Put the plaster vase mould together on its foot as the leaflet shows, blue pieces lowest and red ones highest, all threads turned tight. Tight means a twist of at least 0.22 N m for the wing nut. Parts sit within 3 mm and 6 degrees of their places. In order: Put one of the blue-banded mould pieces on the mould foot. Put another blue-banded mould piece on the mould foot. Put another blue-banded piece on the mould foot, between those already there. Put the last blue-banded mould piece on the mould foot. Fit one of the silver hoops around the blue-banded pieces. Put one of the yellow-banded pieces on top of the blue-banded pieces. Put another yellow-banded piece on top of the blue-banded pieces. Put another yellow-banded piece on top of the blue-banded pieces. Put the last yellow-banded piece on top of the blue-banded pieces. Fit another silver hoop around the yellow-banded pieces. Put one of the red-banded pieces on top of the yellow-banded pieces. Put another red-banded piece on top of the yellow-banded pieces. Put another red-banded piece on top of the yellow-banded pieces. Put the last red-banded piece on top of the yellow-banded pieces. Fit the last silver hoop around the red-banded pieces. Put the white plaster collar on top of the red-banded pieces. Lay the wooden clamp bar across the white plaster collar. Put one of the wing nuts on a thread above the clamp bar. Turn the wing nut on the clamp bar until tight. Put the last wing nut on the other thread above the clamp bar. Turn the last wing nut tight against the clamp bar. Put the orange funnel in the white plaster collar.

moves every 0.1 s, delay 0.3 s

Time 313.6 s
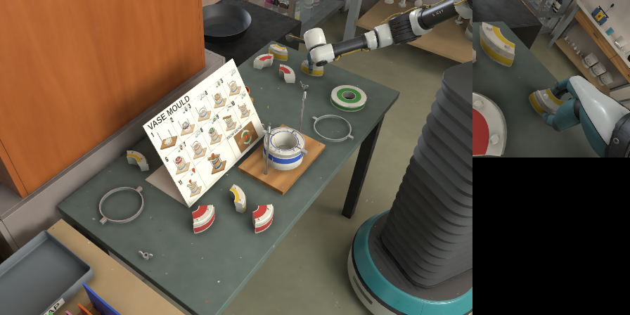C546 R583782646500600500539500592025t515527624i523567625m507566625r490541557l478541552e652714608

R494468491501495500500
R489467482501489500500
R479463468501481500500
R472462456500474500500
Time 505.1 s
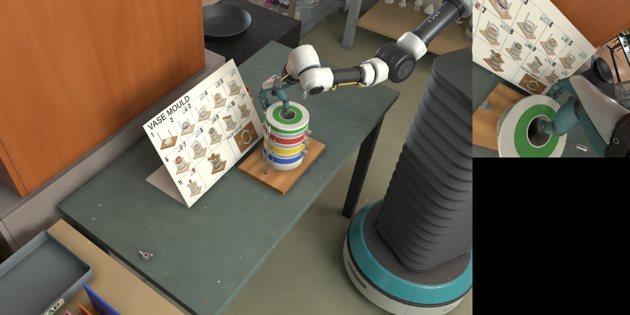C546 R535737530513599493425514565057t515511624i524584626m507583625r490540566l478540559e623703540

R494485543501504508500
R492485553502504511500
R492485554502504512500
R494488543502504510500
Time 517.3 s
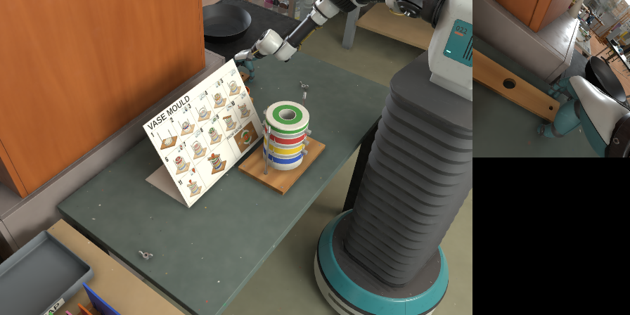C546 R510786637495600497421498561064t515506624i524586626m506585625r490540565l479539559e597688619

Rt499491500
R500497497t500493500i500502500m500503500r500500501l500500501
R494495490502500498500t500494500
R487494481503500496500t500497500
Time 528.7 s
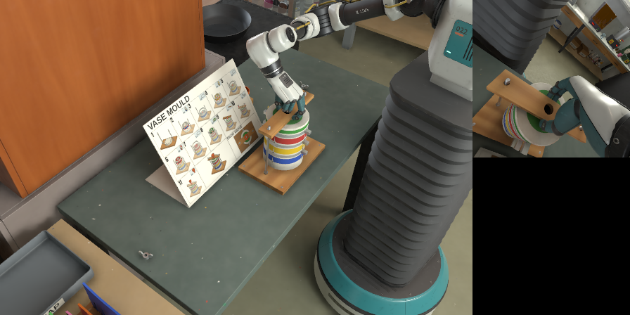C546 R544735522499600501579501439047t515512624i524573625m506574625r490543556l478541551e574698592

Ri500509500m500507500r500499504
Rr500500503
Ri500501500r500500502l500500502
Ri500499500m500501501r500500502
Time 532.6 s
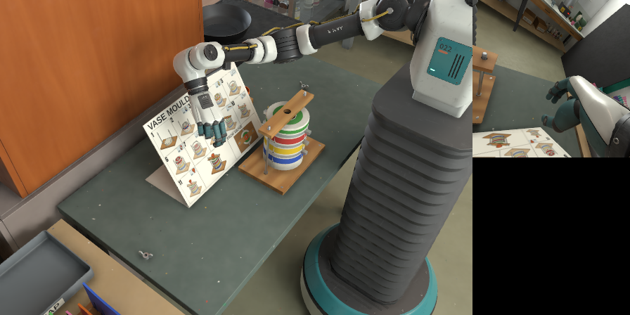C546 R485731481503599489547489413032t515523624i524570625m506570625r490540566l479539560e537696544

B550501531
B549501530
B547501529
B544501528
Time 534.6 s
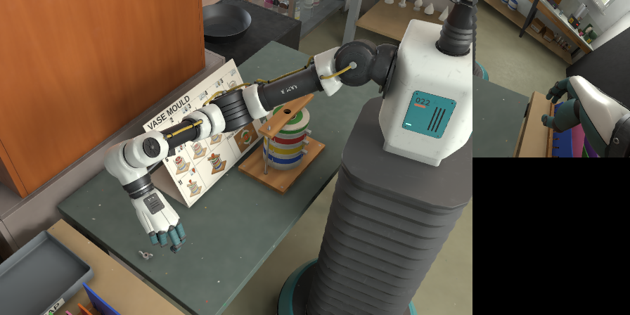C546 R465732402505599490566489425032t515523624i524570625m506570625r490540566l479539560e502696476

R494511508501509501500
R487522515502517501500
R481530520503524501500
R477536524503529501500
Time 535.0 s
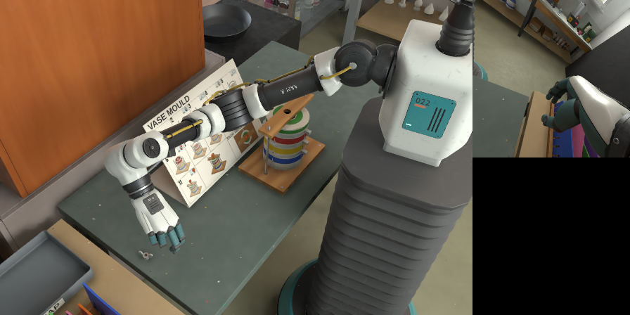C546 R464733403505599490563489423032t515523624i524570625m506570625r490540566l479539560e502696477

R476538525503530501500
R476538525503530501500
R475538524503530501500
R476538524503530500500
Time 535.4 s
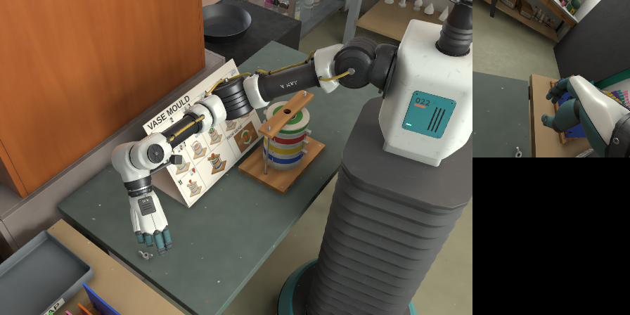C546 R454748412501600494529494405032t515523624i524570625m506570625r490540566l479539560e503694490

R477537523503528500500
R481531519503524500500
R486523514502518500500
R493512507501510500500
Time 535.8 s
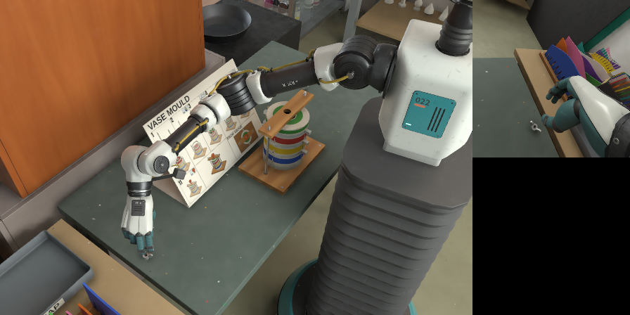C546 R445762421500600497494497400032t515523624i524570625m506570625r490540566l479539560e505696495

hold
hold
hold
hold
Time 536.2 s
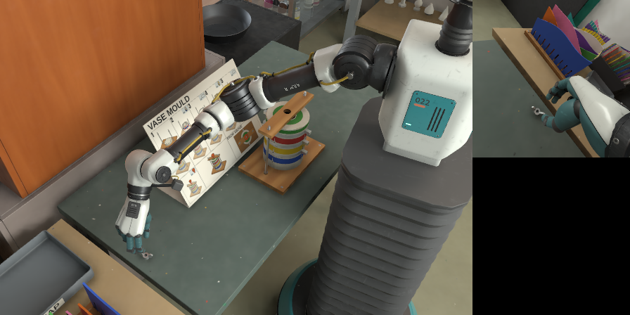C546 R440770426500600500472500404032t515523624i524570625m506570625r490540566l479539560e508701494

R501511500
R501524500501501501500
R501531499501501500500
R501527499
R501522499
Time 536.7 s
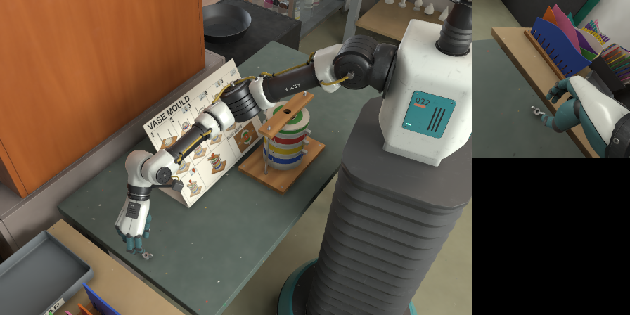C546 R439773426500600500472500404032t515523624i524570625m506570625r490540566l479539560e510704491

R502516500
R502507500
R502501500
hold
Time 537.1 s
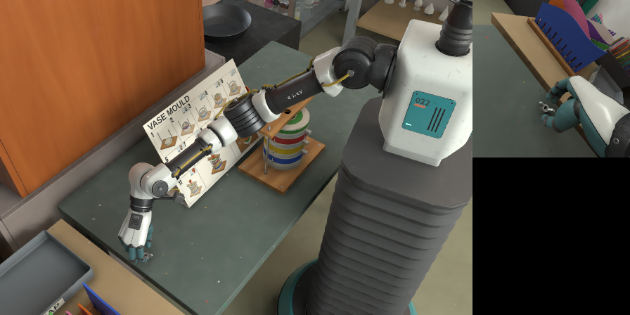C546 R439784426500600500472500404032t515523624i524570625m506570625r490540566l479539560e511709483

Rt500505500i500496500m500495500
hold
Rt500505500i500496500m500495500
Rt500505500i500496500m500495500
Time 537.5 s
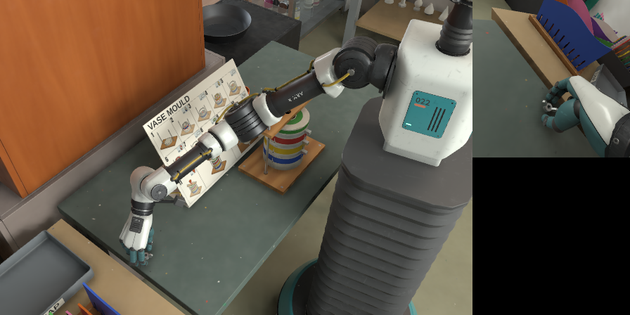C546 R439786426500600500472500404031t515524624i524570625m506569625r490540566l479539560e512709482

Ri500496500m500495500
Rt500504500i500496500m500495500
Rt500505500i500496500m500495500
Rt500505500i500496500m500495500
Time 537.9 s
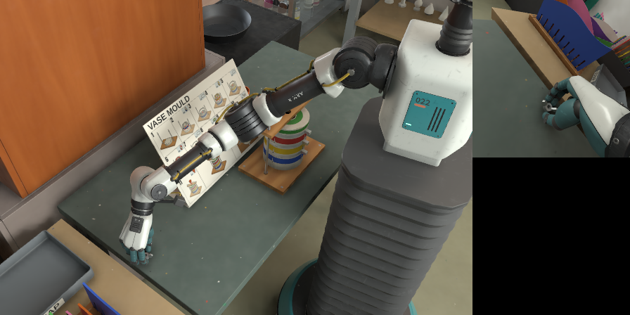C546 R439786426500600500472500404019t515529624i524564625m506562625r490540566l479539560e512709482

Rt500505500i500495500m500495500
Rt500501499i500495500m500500499
Rt500506498i499499499m500498498
Rt501514496i498496498m500495497r500500498l500500498
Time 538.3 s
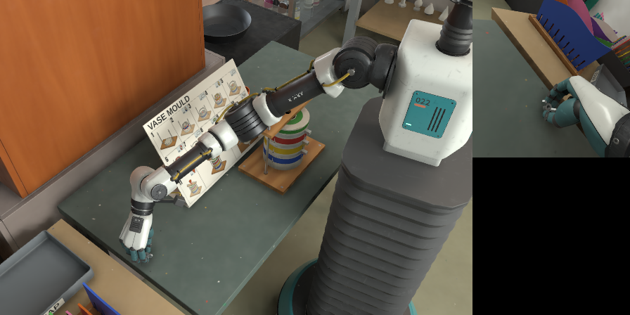C546 R439786426500600501472500404012t515532625i524560625m506558626r490540566l479539560e512709482

Rt502521493i498493497m500491496r500500497l501500497
Rt503521493i498491497m499490496
Rt502520493i499490496m499491496r500500497l501501497
Rr500500497
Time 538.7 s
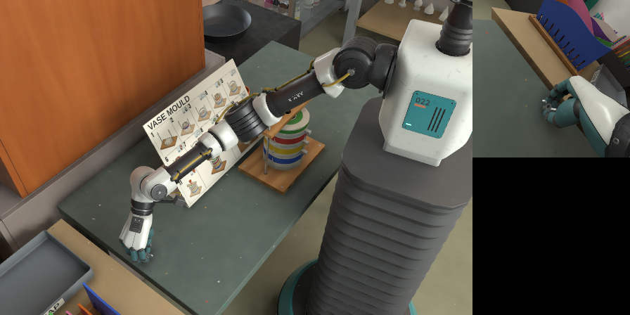C546 R439786426500600500472500404010t515534624i523560625m506557625r490540565l479539559e512709482

Ri498489496m500493497l500500498
Rr500500497l500500498
hold
Rm500494497r500501497l500501498
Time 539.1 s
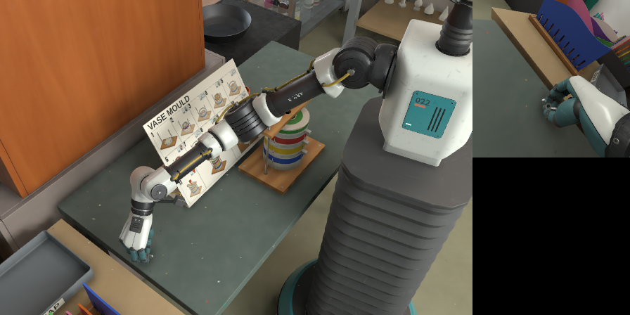C546 R439786426500600500472500404007t515535624i524560625m506555624r490540561l479540555e512709482

hold
hold
R502498500r500501498l500501498
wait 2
R502489500r499501499
R504479497500499500500
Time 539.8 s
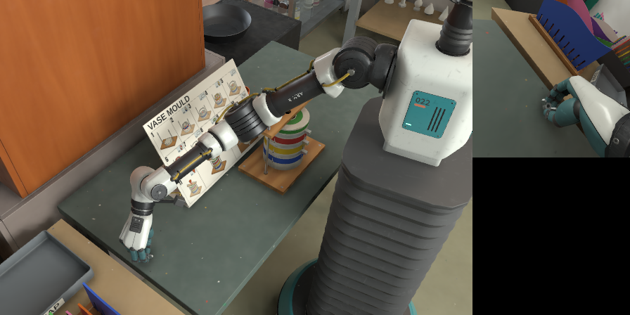C546 R439786426500600500472500404007t515535624i524560625m506555624r490541557l478541551e512709483

R509470489500496501500
R516468480500493500500
R524463468500490500500
R529458459500487500500
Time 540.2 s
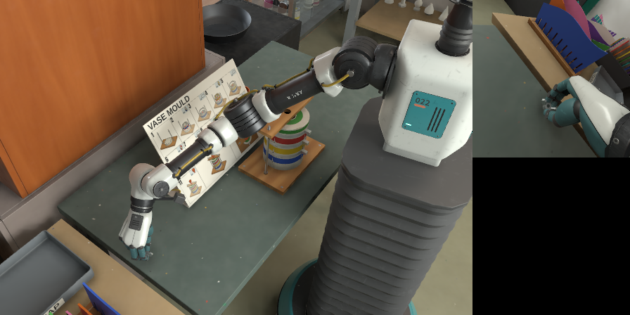C546 R441780424500600500474500403007t515535624i524560625m506555624r490542556l478541551e511707487

R533455453500485500500
R534455452500484500500
R534455452500484500500
R534456452500484500500
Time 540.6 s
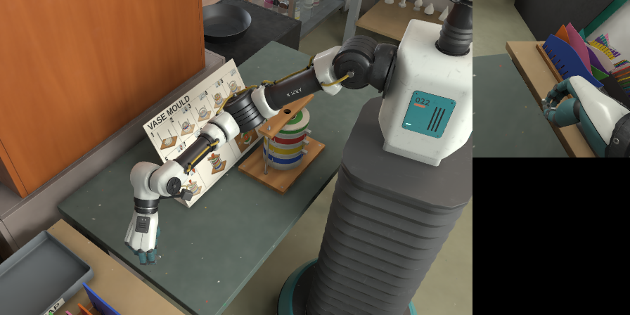C546 R451764410499600501490500400007t515535624i524560625m506555624r490542556l478541551e510706487

R533456453500485500500
R533456453500485500500
R534455453500484500500
R534456453500484500500
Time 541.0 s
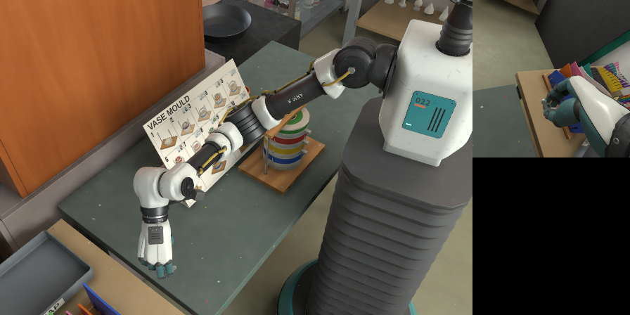C546 R464747391499600500512501401007t515535624i524560625m506555624r490542556l478541551e511710474

R534456453500484500500
R533456454500485500500
R533456454500485500500
R532457457500486500500
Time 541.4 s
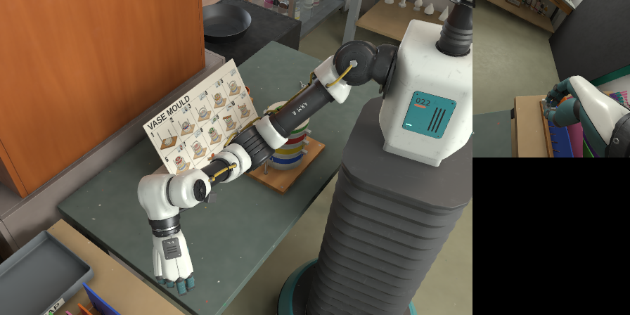C546 R477730372498600500534501406007t515535624i524560625m506555624r490542556l478541551e515710450

R527464465500488500500i498488496m500495498r500501500
R520473475500491500500
R511486487500495500500
R505493496
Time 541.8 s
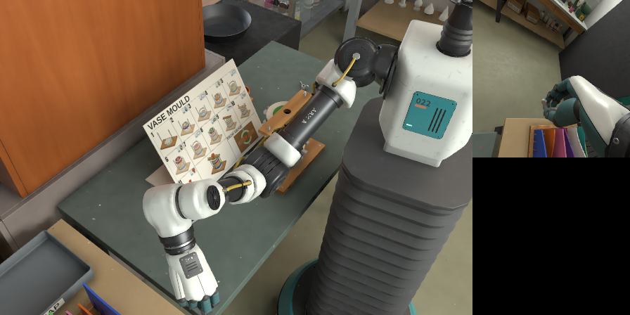C546 R489714354498600500551501414007t515535624i524560625m506555625r490542556l478541551e522701426

hold
R501498501
hold
hold
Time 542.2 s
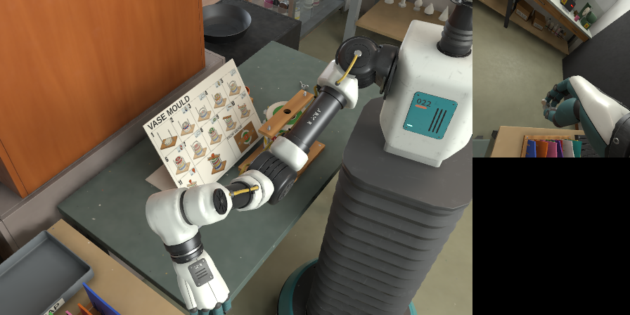C546 R492711351498600500555501417007t515536624i524560625m506556625r490543556l478541551e523698422

hold
B496500497
B489501491
B480502485
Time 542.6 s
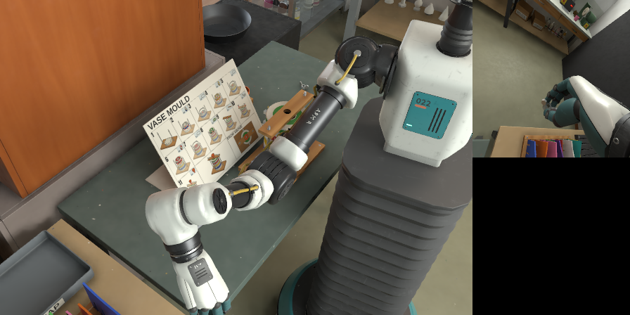C546 R492711351498600500555501416007t515536624i524560625m506556625r490543556l478541551e523698422

B472503479
B464504473
B456505466
B450506461
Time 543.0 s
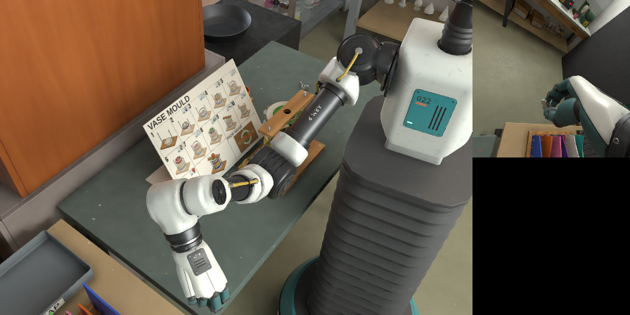C546 R491711359499600500552501415007t515536624i524560625m506556625r490543556l478541551e525699428

B444506457
B439507454
B434508450
Rt502518494i497487495 B431509446
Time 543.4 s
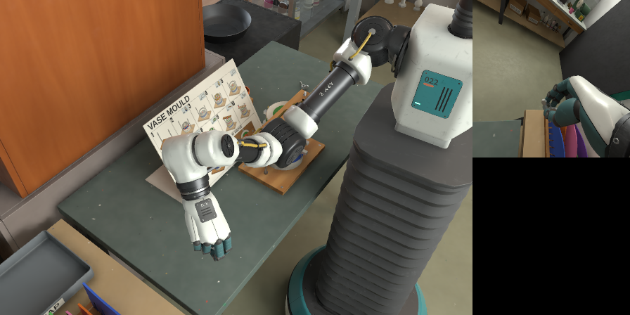C546 R493711393498600500542501409007t515536624i524560625m506556625r490543556l478541551e535699459

B429510445
B427510443
B426510443
B426510443
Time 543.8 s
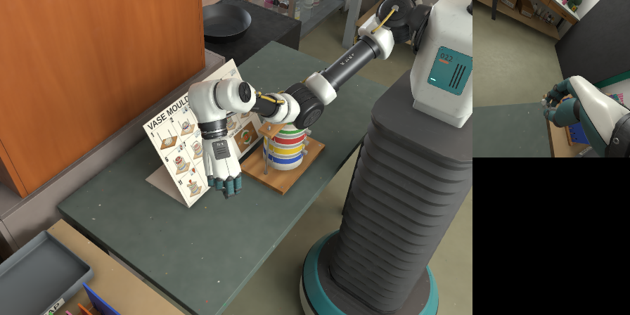C546 R500711430498600500530501405007t515535624i524560625m506555625r490543556l478541551e548699485

B428510445
B430509446
B432509447
B437508451
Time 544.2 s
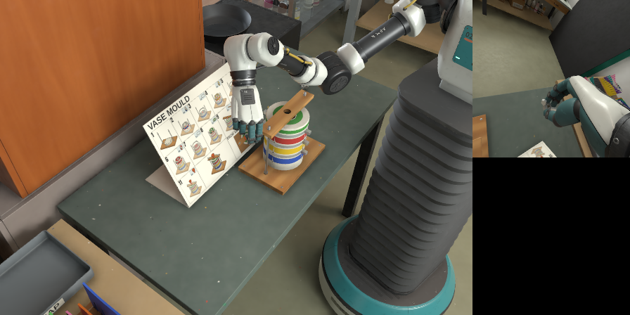C546 R518711480498600500512500401007t515535624i524560625m506555625r490543556l478541551e578698529

B442507455
B447506459
B454505464
B460505470
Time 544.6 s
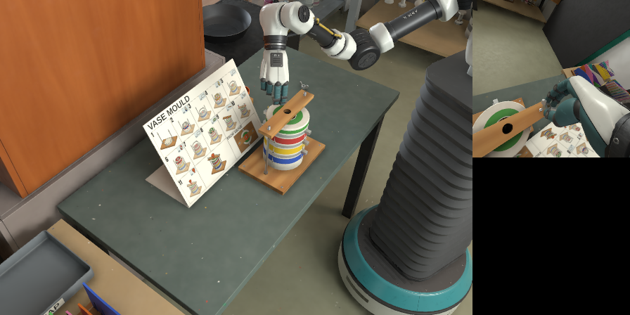C546 R539711515498600500497500400007t515535624i524560625m506555625r490543556l478541551e605698555

B469504476
B476503481
B485501488
B492500495
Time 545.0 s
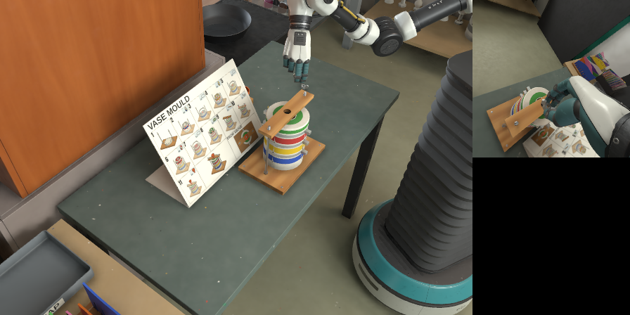C546 R554711537498600501488500401007t515535624i524560625m506555625r490543556l478541551e623698571

hold
hold
hold
hold
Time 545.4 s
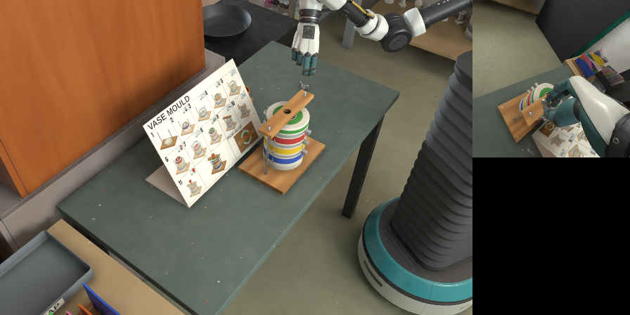C546 R558711542498600501486500401007t515535624i524560625m506555625r490543556l478541551e628698574

hold
hold
hold
hold
